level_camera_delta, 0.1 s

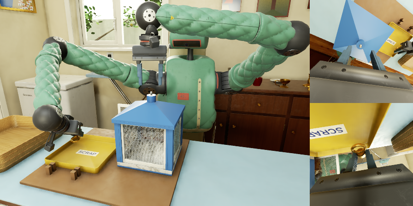R -328 384 796, 11 64 76, -99 0 14, 25. L -17 149 714, 0 100 0, -100 0 4, 56. Camera 455, 0 30 95, 100 1 0

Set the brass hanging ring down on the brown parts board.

R503487500500500500475 L501500500500500500500
